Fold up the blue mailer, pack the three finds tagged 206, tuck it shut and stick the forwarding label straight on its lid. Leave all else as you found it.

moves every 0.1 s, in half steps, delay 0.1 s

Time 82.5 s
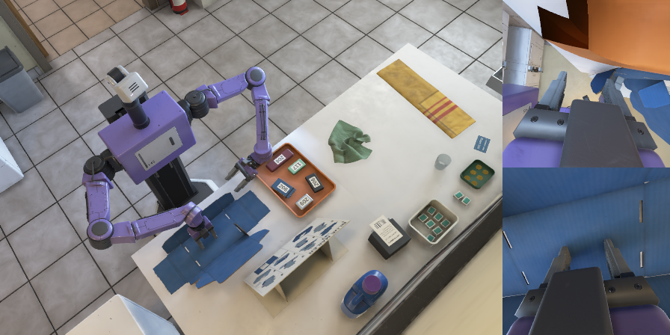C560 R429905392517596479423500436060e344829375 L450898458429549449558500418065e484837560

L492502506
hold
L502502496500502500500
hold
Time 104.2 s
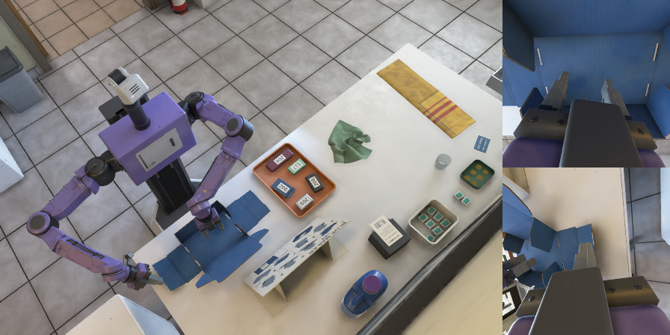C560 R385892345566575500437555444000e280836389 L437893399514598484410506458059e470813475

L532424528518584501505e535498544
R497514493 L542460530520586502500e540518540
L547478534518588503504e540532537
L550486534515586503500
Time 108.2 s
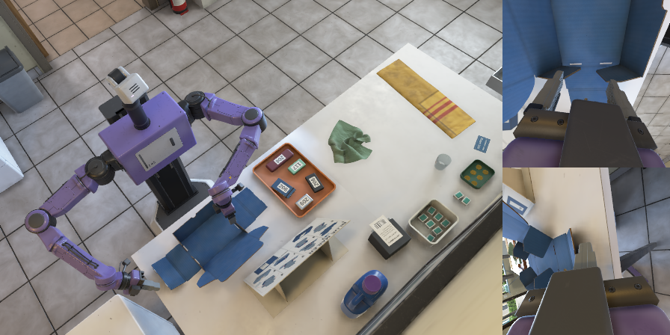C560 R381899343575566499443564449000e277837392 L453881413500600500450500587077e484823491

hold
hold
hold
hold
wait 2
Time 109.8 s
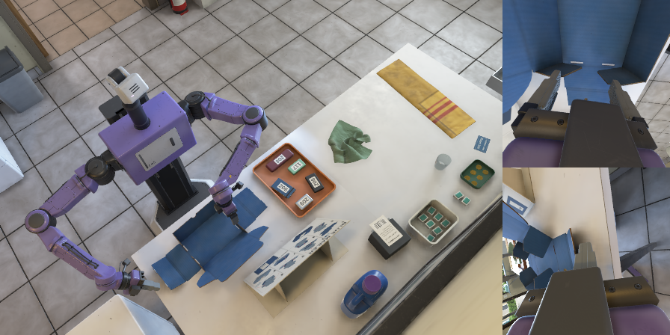C560 R382899343575566499443564449000e277837392 L454884415503600497441504581085e485823493

R500500500 L500516500
L501518502
L501520502503500500495
L501522504503502500500
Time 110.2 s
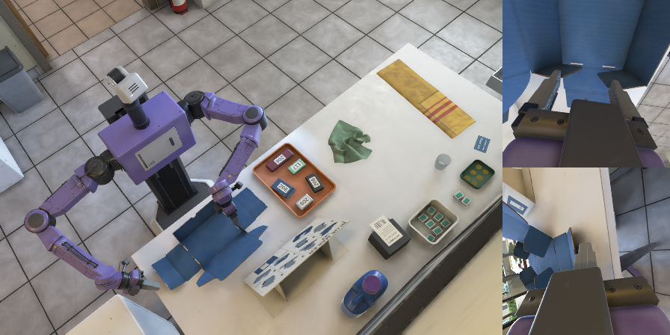C560 R381899343575566499443564449000e277837392 L453886415503600495441506580085e486823493

L499524506503502500485
L498526507504502502500
L496528508505502503487e503520500
L495532509508502507500
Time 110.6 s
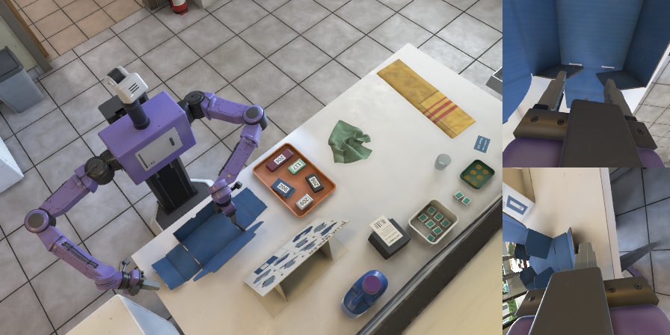C560 R381899343575566499443564449000e277837392 L453887415504600496441506581054e486824494

L496530508509502505489
L496530508
L499526506
hold
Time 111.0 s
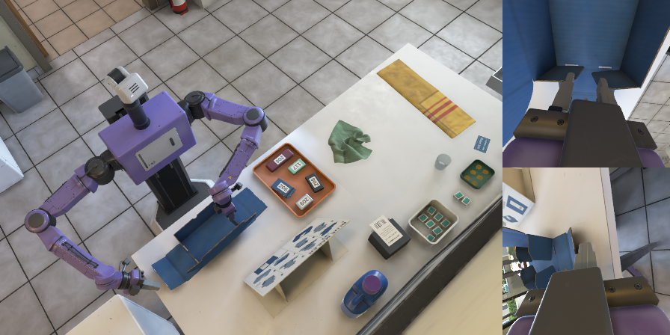C560 R381899343575566499443564449000e277837392 L452888416502600498442502581041e486825493

hold
R505510503500496500500
R509520511502494499500
R520524522508494494500 L500524503
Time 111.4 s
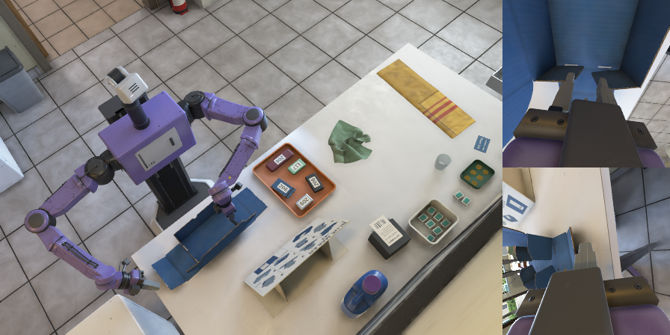C560 R381899343575566499443564449000e277837392 L452888416502600498442502581041e486825493

R530520527513496487500
R531504526516498485500
R526488520514500486500
R522472518511500488500
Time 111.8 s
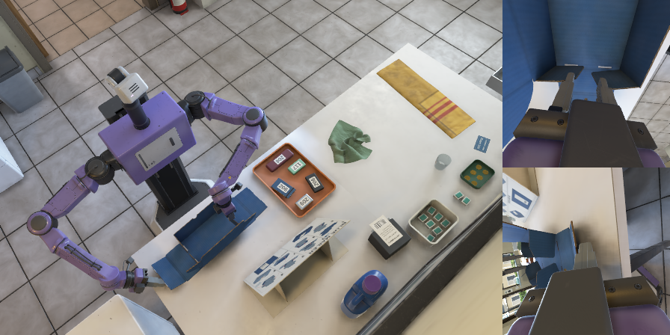C560 R386902348580560506449572452000e278838390 L452888416502600499442502581041e486825493

R523468520508500491500
R529470523505500493500 L500524503502500503500
R534472527
R535472528505500496500
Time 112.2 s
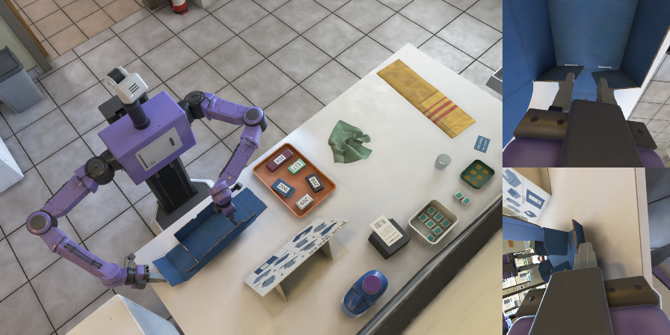C560 R389896352583556508453576456000e278838390 L452888416502600499442502582041e486825493

R534468527508500494500
R531470526511500488500
R532474528515498483525
R539482533516498482500
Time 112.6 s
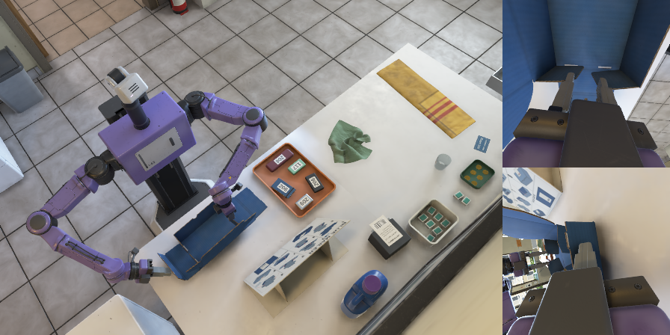C560 R395891357585551510457580459000e278838390 L452888416501600499442502582041e486825493

R548484541518498481540
R561480554518500481531 L501524504
R569478560516500485510
R566484560503500500500
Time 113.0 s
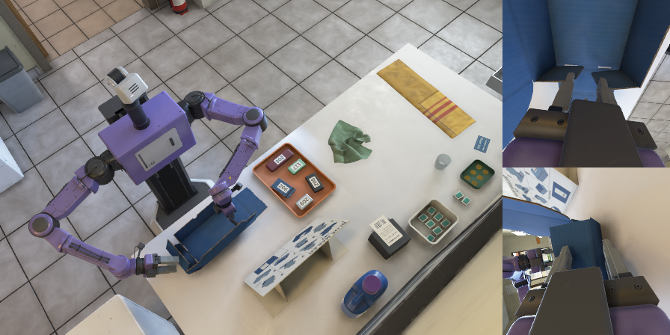C560 R403887364591539515467589468059e281839388 L452888416501600499442502582041e486825493

R557490552485498517500 L501524504501500502491
R549496542471498531500 L501526504
R543502535464500539500e549446468 L499528506504502502500e501512502
R534504527464502539500e556432468 L499524506504504502494e499512496
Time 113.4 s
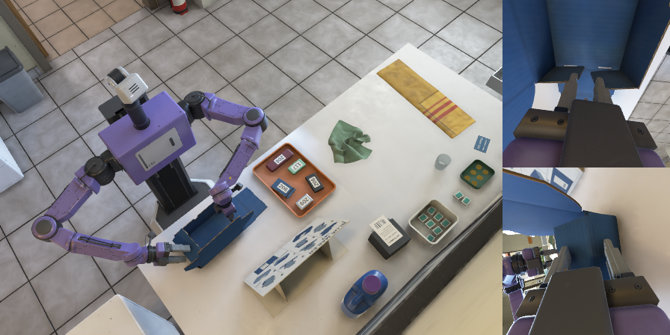C560 R413886374586549513459582461059e286837385 L452889416501600499442502582030e486826493

R521504514474502526500e542442479
Re518472491 L500520503501504502500
R506502501497500502500
hold
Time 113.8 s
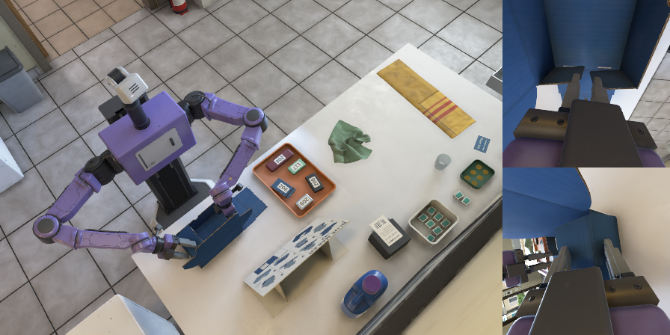C560 R416886376578562504447569450060e293828381 L452890416501600499444501583023e486826493

hold
hold
R508512504485500520500 L501520504
R511522507469500535500 L501522504500500500492
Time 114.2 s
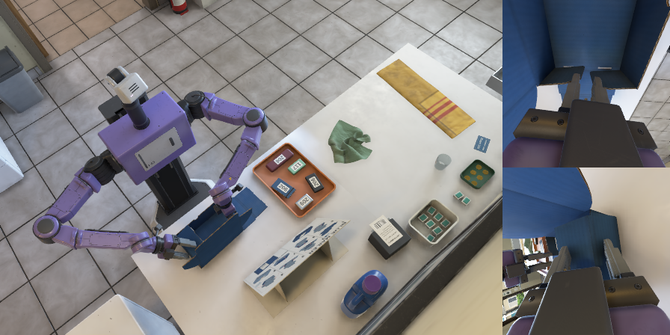C560 R416886376578563504447569450060e293828381 L452890416501600499444501583023e486826493

R513532507458500547500 L501524504
R511536504459500545497 L501526504500500500500
R507538499461500541500
R505538496463500540493
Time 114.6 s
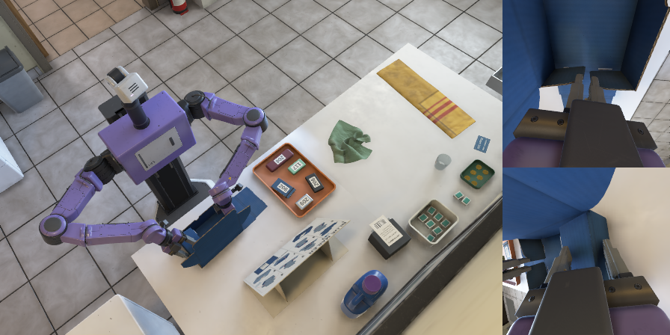C560 R417890378559579487433539437057e304820377 L452891417502600498444503583013e486826493

R502538496463500540500e592470490
R501534494464502542500
R497530493464502539500
R493526491467500536492
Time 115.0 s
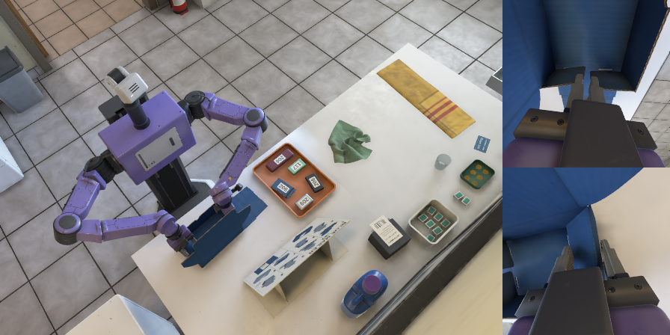C560 R417896377539586468427508432050e320814375 L452891417502600498444503583013e486827493

R491526489472500530500
R491524489479500525500
R491518489
R491514489498500504490
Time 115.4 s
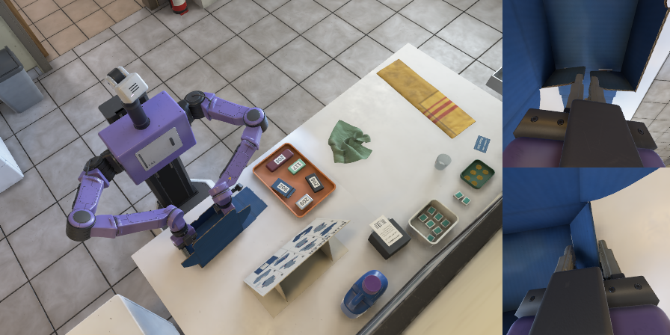C560 R415900375525585453428484432042e333810377 L452891417502600498444503583013e486827493

R490510488505500496490
R491508489509502493490
R494506489509502493481
R495504491508502491490e467516493
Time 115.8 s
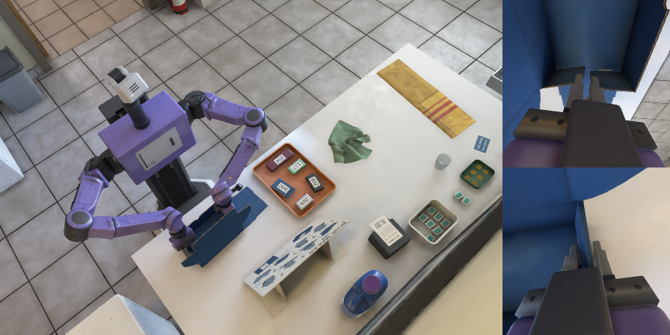C560 R414901374527586456428488432019e331811376 L452891417502600498444503583014e486827493

R499504493507500492491e476516496
R499502493505502493492
R499502493503500498493
R499502493500502500493
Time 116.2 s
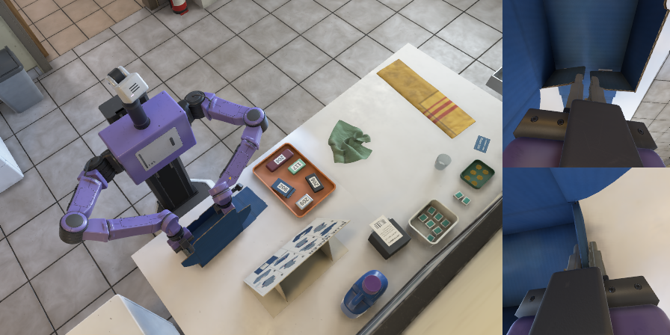C560 R414901374533586461428497431013e325813375 L452891417502600498444503583014e486827493

R498504491498502501494
R497504493497502502494
hold
hold
hold
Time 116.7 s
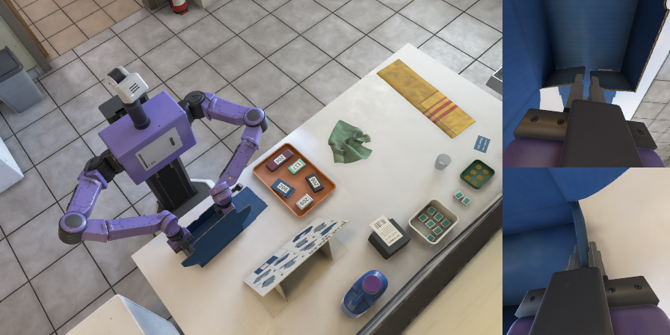C560 R414901375533586462428498431012e325813375 L452891417502600498444503583014e486827493

R499510493497502502508
R499516493498502501500
R499524493
R499534493 L500518500
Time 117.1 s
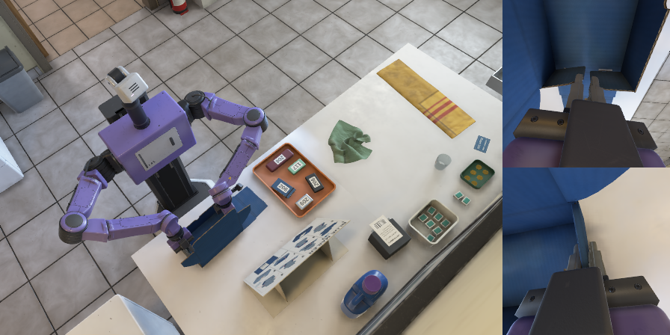C560 R414901374533586461427497431013e325813375 L452891417502600498444503583014e486827493

R499540493500502503508
R499540493
R499536493
R502534493497500500500
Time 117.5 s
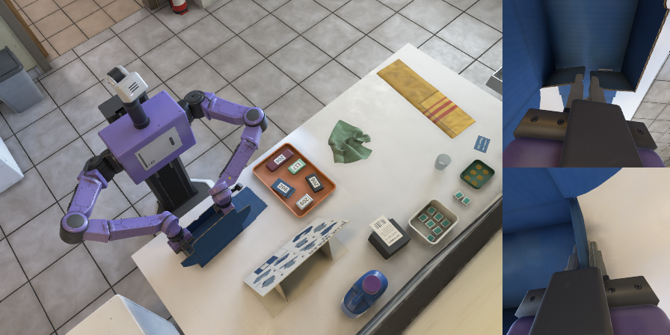C560 R413903375532587462427497432015e326814375 L452891417502600498444503583014e486827493

hold
R502528493
R502522493498500497500
R502514493
hold
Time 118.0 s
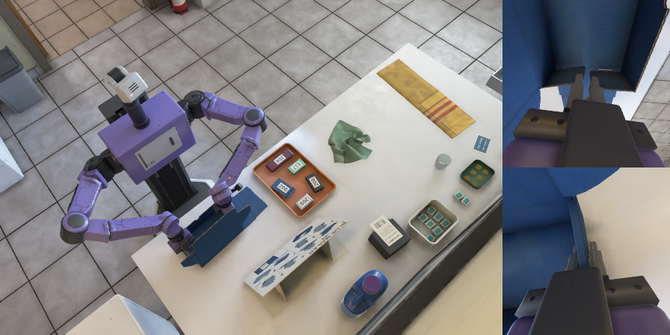C560 R413904375532587463427498432014e326814375 L452891417502600498444503583014e486827493

R502512493498500497500
hold
hold
L500476513500490500500
L503440526496478501500e509462534
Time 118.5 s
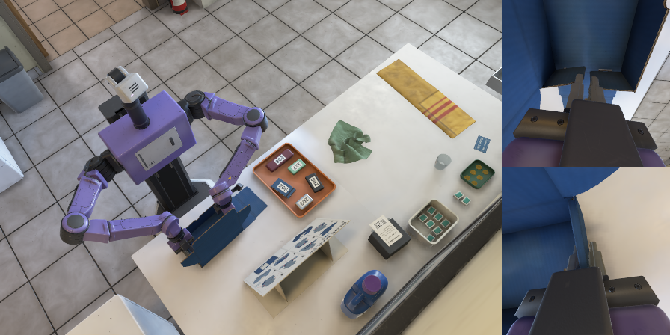C560 R413904375532587463427498432014e326814375 L452891417502600498444503583013e486827493

L511434540488456502500e517458560
L526456546483438501500e523472577
Re499514496 L537486550480426501500e522484585
L540498550480422501500e519490585
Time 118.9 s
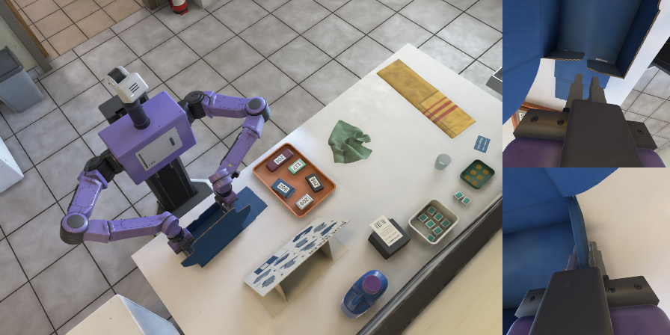C560 R414904375532587464427499432014e326814375 L454882424503600491424508564015e489821502

L540500550480422501500e514496581
L543500547482422499497
L552508546483422501500
L562514542487422503495
